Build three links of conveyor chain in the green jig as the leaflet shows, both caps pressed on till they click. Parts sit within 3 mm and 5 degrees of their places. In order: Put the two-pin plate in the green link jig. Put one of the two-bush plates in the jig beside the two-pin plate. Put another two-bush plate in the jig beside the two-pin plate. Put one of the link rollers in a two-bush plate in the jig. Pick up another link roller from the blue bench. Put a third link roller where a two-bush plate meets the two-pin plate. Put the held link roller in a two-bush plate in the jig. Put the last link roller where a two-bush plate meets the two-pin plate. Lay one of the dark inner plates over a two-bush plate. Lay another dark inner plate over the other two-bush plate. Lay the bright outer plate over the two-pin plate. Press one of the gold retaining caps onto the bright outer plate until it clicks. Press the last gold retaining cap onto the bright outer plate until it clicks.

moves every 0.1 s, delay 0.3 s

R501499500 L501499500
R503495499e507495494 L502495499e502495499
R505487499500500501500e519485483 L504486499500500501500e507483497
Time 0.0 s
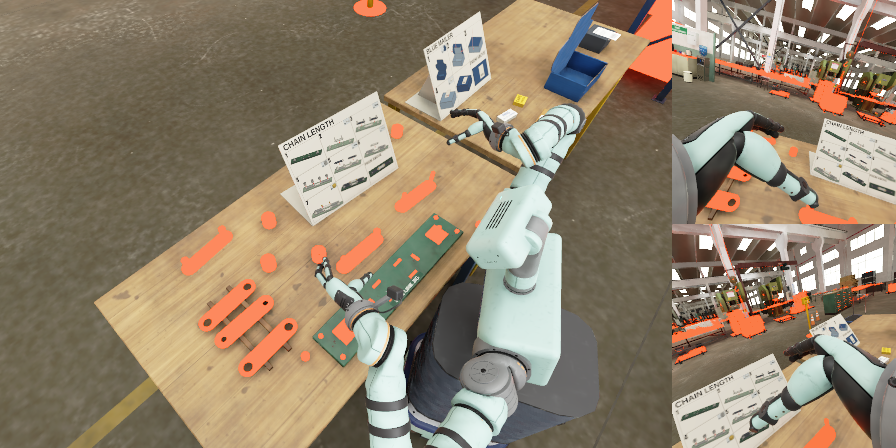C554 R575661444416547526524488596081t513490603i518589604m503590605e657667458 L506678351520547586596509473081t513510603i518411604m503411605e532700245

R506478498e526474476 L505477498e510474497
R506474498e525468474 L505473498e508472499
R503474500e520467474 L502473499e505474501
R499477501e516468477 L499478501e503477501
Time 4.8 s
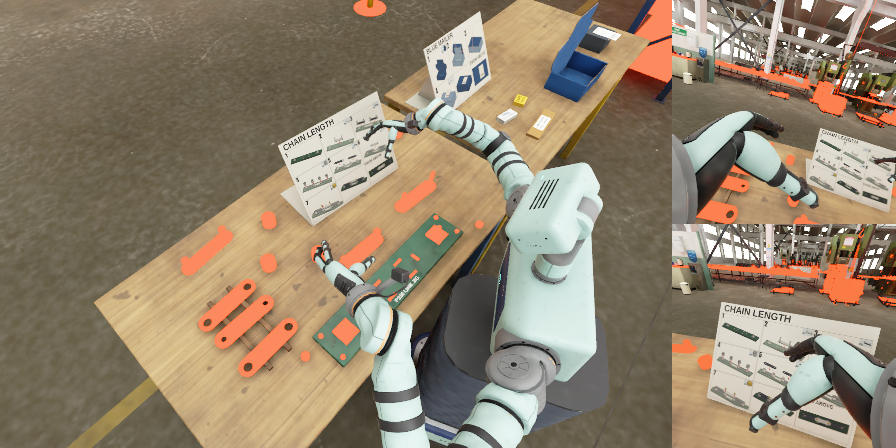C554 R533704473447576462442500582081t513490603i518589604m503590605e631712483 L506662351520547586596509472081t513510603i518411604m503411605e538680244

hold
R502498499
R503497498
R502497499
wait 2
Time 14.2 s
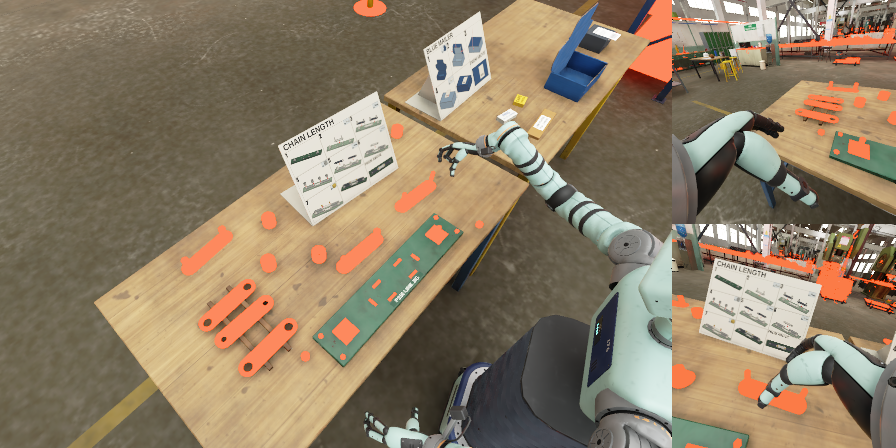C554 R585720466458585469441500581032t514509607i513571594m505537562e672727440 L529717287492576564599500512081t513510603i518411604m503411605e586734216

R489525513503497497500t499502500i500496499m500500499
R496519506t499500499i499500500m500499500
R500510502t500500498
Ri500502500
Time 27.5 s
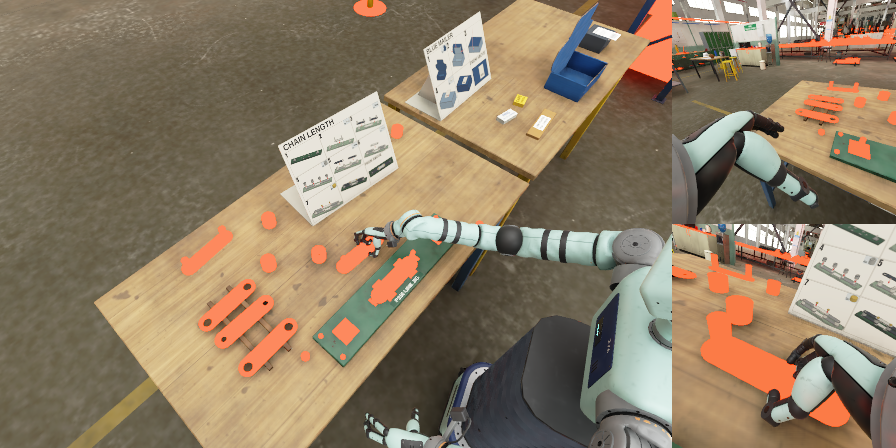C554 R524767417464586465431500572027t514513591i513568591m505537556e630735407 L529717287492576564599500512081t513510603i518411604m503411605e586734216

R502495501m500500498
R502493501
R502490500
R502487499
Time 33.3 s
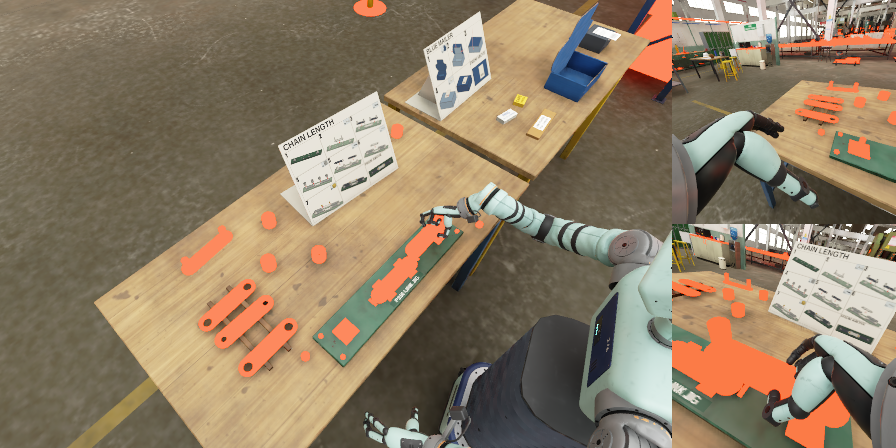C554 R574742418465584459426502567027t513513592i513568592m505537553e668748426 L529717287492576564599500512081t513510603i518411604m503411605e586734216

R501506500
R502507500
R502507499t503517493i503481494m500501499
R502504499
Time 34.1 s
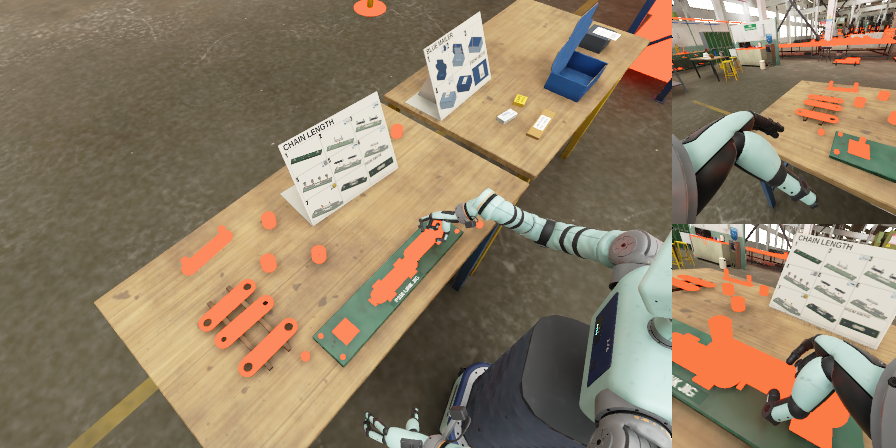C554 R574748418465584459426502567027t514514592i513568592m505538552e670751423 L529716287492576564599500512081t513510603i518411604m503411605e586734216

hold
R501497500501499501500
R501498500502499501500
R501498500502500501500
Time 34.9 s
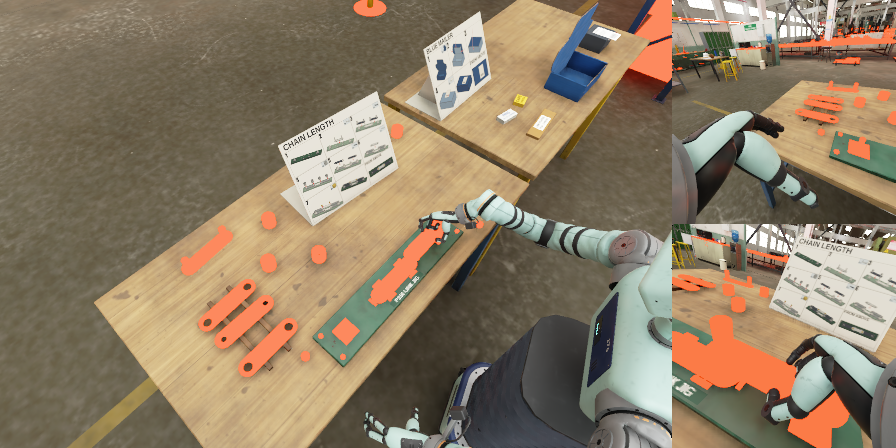C554 R574748418465585461426500567027t514514592i513568593m505538552e671751423 L529717287492576564599500512081t513510603i518411604m503411605e586734216

R501506500
R501509500
R501510500
R501510500t500517493
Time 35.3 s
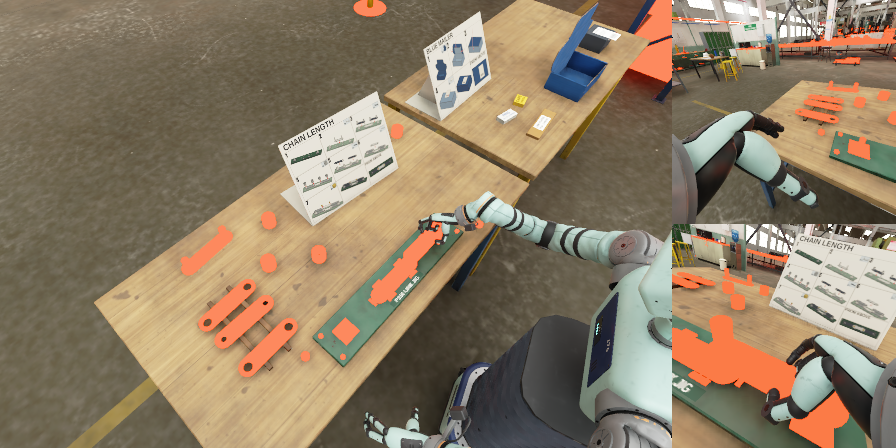C554 R574752418465585461426500567027t514514592i513568593m505538552e672753422 L529716287492576564599500512081t513510603i518411604m503411605e586734216

R501510500
R501509500
R501507500
R501503500
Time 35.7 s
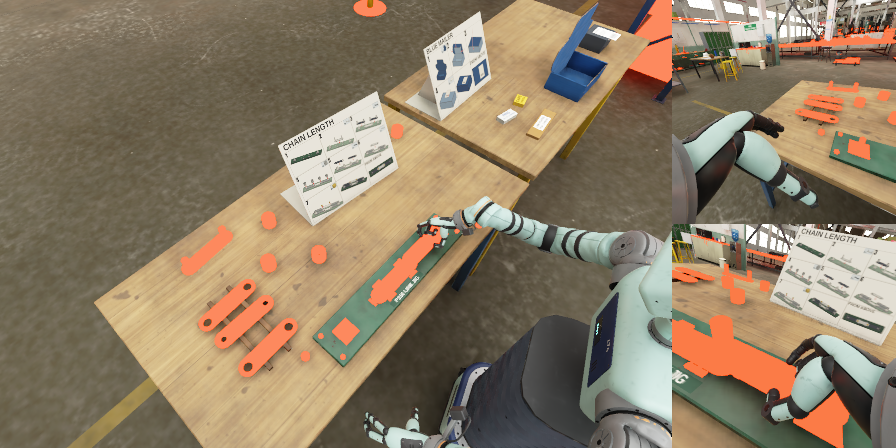C554 R574757418465585461426500567027t514514592i513568593m505538552e673754421 L529717287492576564599500512081t513510603i518411604m503411605e586734216

hold
hold
Lm500501500
Li498500500m500513500
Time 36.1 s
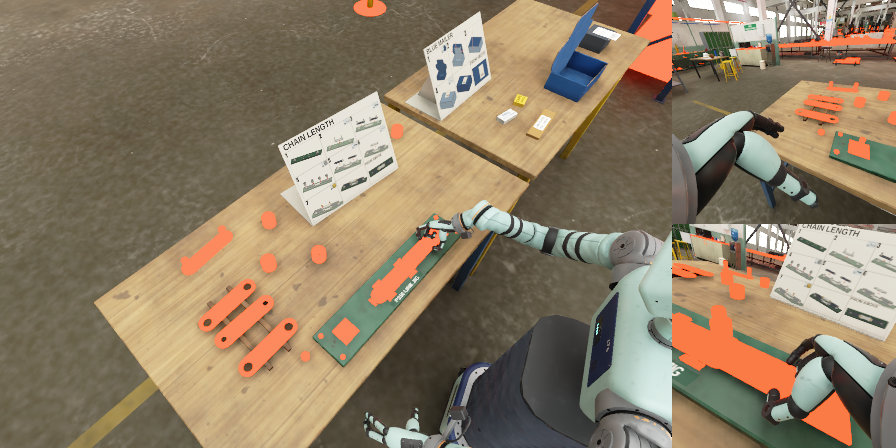C554 R574760418464585461426500567027t514514592i513568593m505538552e675756419 L529716287492576564599500512081t513510603i518411604m503411605e586734216

Li497500500m500540488
Li496500500m501546471
Li497500500m502535461
Lm502515470
hold
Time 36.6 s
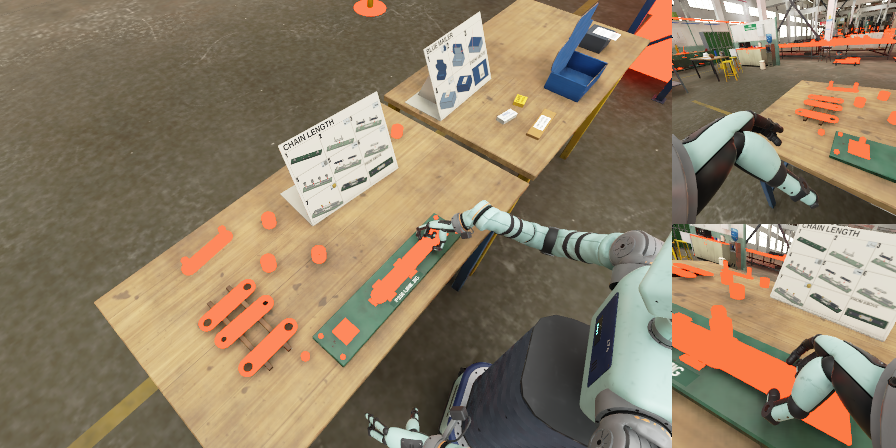C554 R574760418464585461426500567027t514514592i513568593m505538552e675756419 L529717287492576564599500512068t513510603i515411604m504448593e586734216

Lm500501495
Lm500500498
R501499499t500509497i502489497 L499500494t500495501i500505501m500500499
Rt500501500i500499500 L496501485500499500500t500491500i499510499
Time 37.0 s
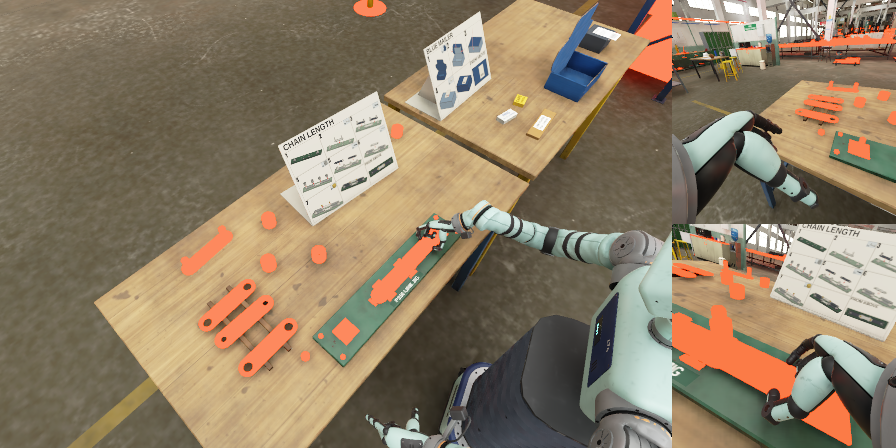C554 R574760418464585461426500567027t514514592i513568593m505538552e675756419 L529717287492576564599500512061t513510603i513411604m505463564e586734216

R501493499t500499500i500501501 L492504474499498500500t500489495i500511494
R501483499t500498500i500502503 L488506462499498500500t500487488i500512487e514511497
R501472500t500496499i500504504m500500501 L485507454499497500500t501488493i500507496e514512498
R501464500t499494500i500503502m500499505 L484508451499496500500t500487498i500511498m500500498e512510498
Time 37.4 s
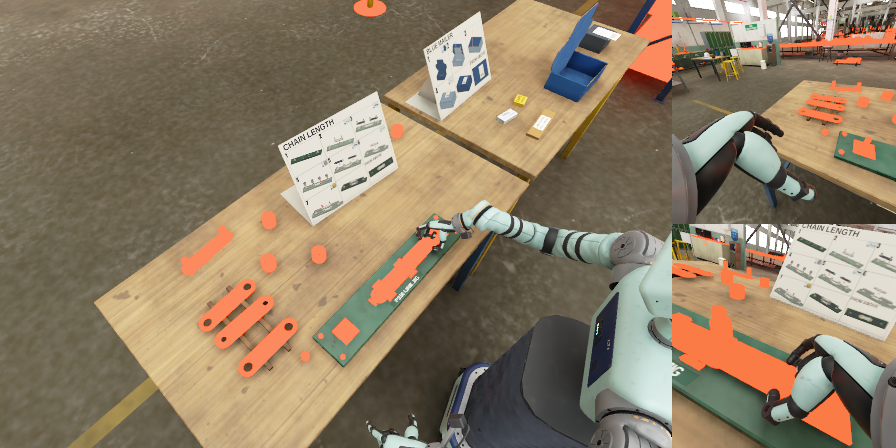C554 R574759418464585461426500567027t514514592i513568593m505538552e674755419 L527718281491577564599500514046t513501603i513422603m505463563e589736215

R501460500t499496500i500500498m500498506 L483509450499496499500t500499497i500501497m500500499e510507498
R502458501i500498496m500499506 L483509450498495499500t500496498i501505498e507504499
R509463507499502500500m500500505 L483508450498495500500t501488496i502511497m500500498e504502499
R519472517497505501500m500500504 L484508450498494500500t499503497i499497497m500500501e501500499
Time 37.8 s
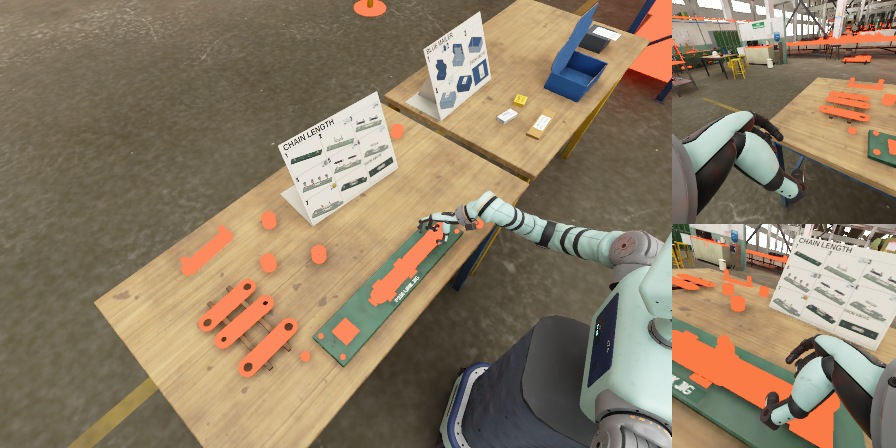C554 R574747418464585461426500567033t514509592i513572596m505537555e671752423 L520721262489577563598499517028t513488597i513433597m505463562e594740214

R529478525496509503500e521494510 L484508450497493500500t500501501i500500499m500501500e498498500
R538481531495511504500e531497509 L484507450497493500500t499509499i498491499m500500502e495496500
R543482532496512503500e536496509 L484507450497492499500e493494500
R544480529497512503500e537493508 L483508451497491499500e491492500
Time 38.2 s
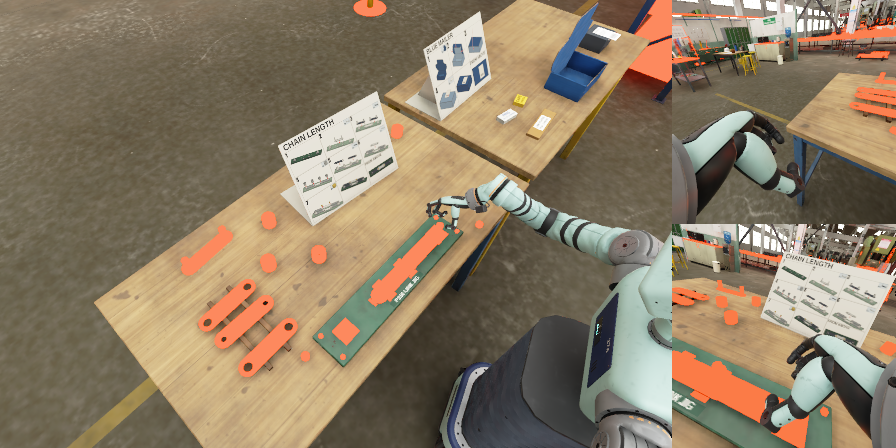C554 R581732425459583461432501573032t513508592i513570592m505536562e673744430 L511726237485579560597499526025t513487593i513434593m505464562e596741213

R544478524498512503500e537490507 L483508450496490500500i500499499e490491500
R544477519499511503500e535489506 L483508450496489499500e489489500
R538479514500509502500e530490504 L483507450496489499500
R528484510500506501500 L483507450495488499500
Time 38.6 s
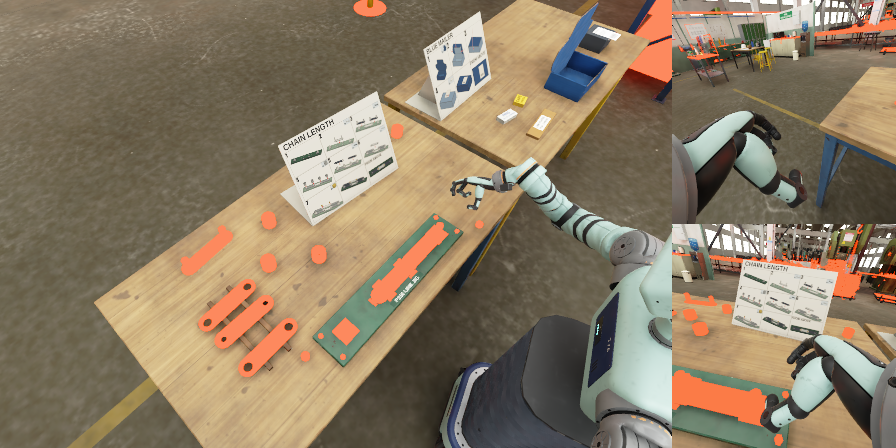C554 R600723437448578465446501584032t513508592i513570592m505536562e689741434 L503731215479581555593498537032t513491592i512430592m505463563e593737213

R517490506500503501500 L483509452495487499500
R507496502 L484513455495488499500
R502498501500501500500 L488516465496491500500
L494517480497494500500
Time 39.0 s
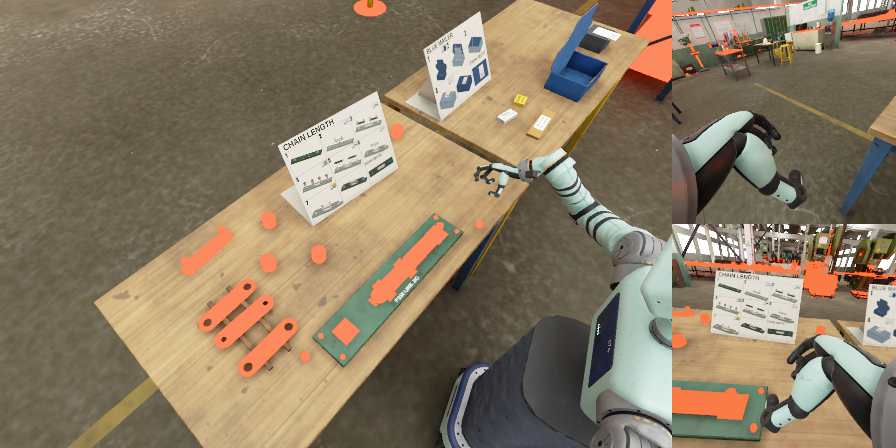C554 R612716442443577471454500589032t513508592i513570592m505536562e698738435 L496735195474584548586498550033t513492592i513430592m505463563e589732212

L498512491
L500504497
L501499500
hold
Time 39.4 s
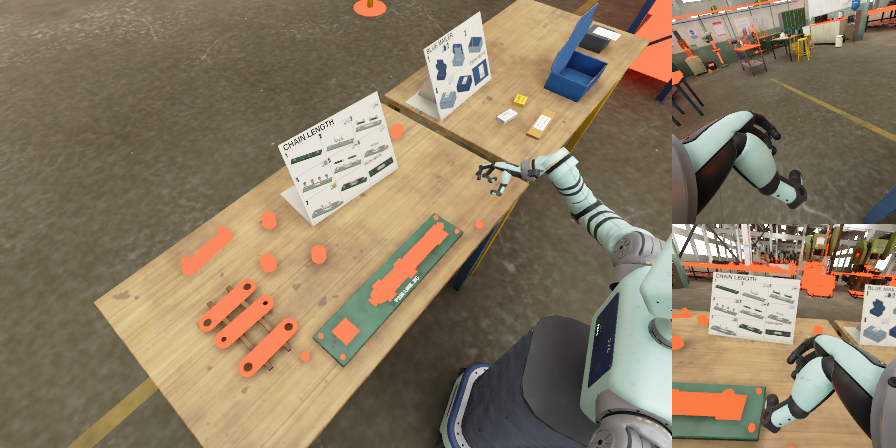C554 R612716442442576471455500589032t513508592i513570592m505536562e700737435 L491743182470586542581499559033t513492592i513430592m505463563e585726212

hold
hold
hold
R502500501 L502497500
L502496500
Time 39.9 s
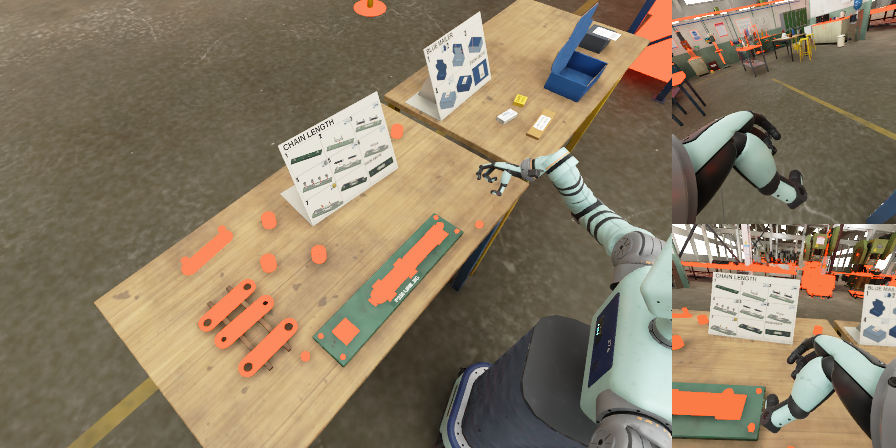C554 R612716442442576471455500589032t513508592i513570592m505536562e700737435 L491743182470586541580500560033t513492592i513430592m505463563e585726212

hold
hold
hold
B500501499
B500504494
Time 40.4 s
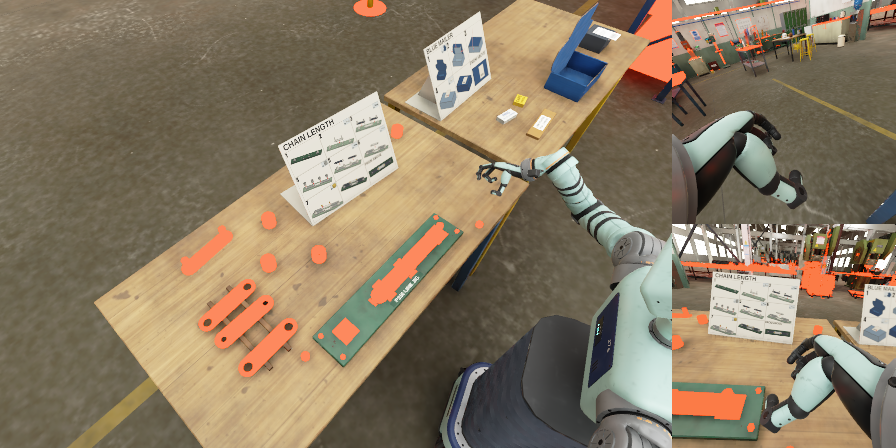C554 R612716442442576471455500589032t513508592i513570592m505536562e700737435 L491743182470586541580500560033t513492592i513430592m505463563e585726212

B501509487
B501514479
B502519472
B502524464
B503528457
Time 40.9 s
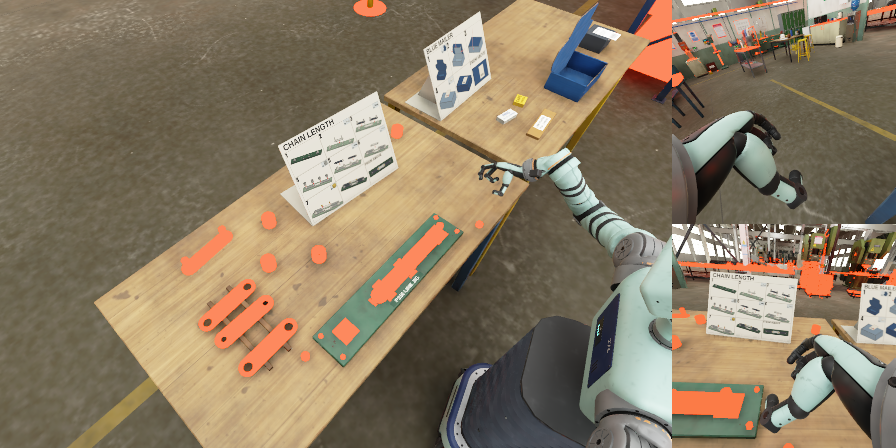C554 R615716442441576473458500591032t513508592i513570592m505536562e703737431 L486742185471586542582500557033t513492592i513430592m505463563e579726213

B504533451
L501499500 B504537445
B504541439
B505544434
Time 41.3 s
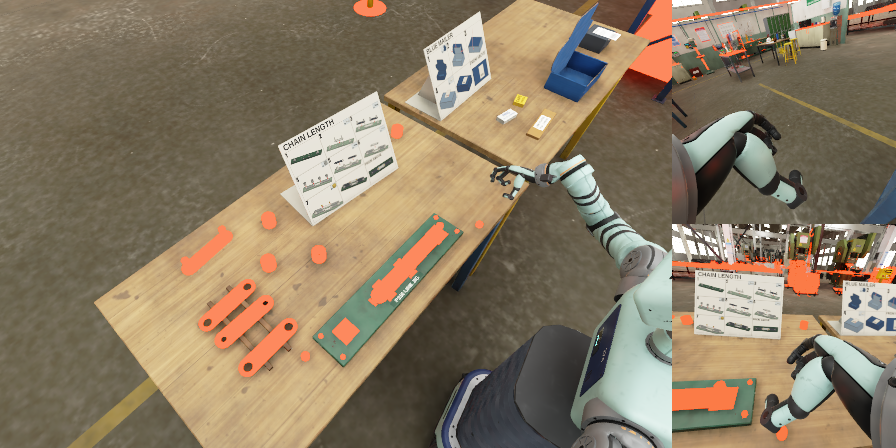C554 R624716439439576480469500595032t513508592i513570592m505536562e711737416 L466743199476586545588500547033t513492592i513430592m505463563e560726216

B506547429
B507549426
B507551423
B507553421
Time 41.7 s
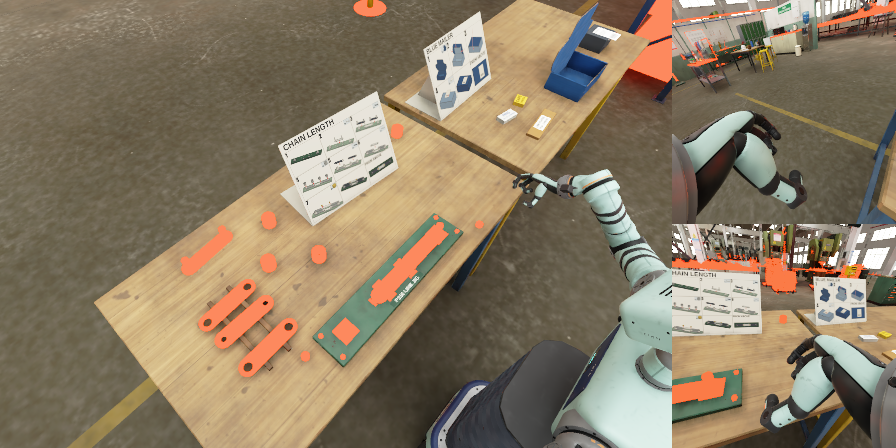C554 R637716432436576490485500599032t513508592i513570592m505536562e718737398 L441743222484586549595500532033t513492592i513430592m505463563e539726222

B508554420
B508554419
B507553419
B507553419
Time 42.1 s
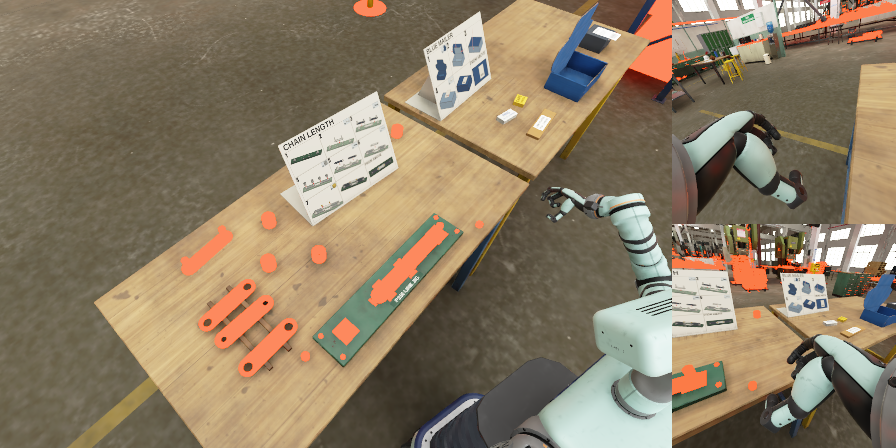C554 R654716418436576508512500599032t513508592i513570592m505536562e723737359 L410743267497586551600500506033t513492592i513430592m505463563e500726244

B507553421
B507551424
B507549426
B506547429
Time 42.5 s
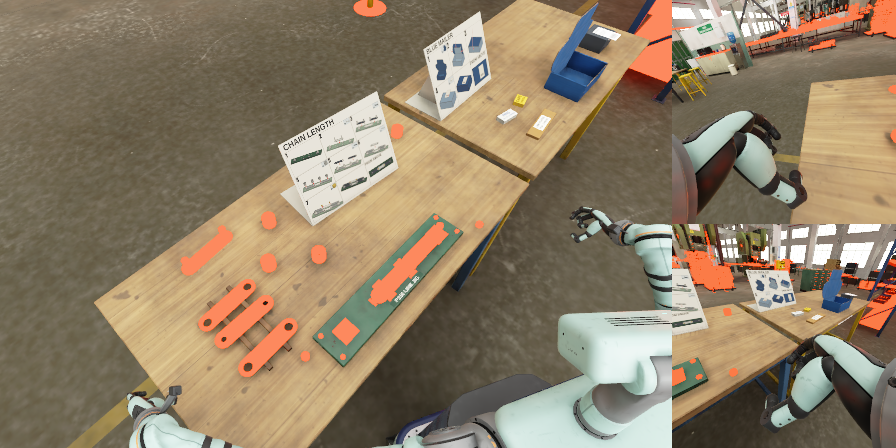C554 R665716403439576522533500594032t513508592i513570592m505536562e720737335 L393743309509586551599499484033t513492592i513430592m505463563e480726263

B505544434
B505540440
B505536445
B504533451
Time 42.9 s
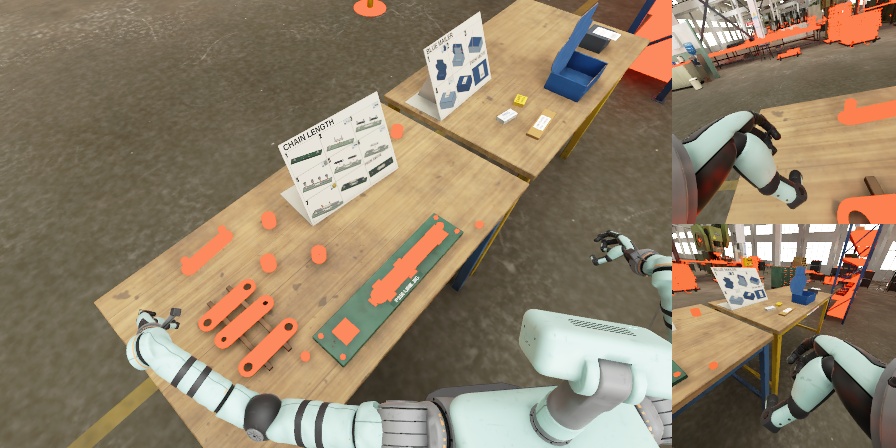C554 R673716383447576536556500583032t513508592i513570592m505536562e708737300 L387743362521586547591499459033t513492592i513430592m505463563e457726298

B503529457
B502524464
B502519472
B501514479
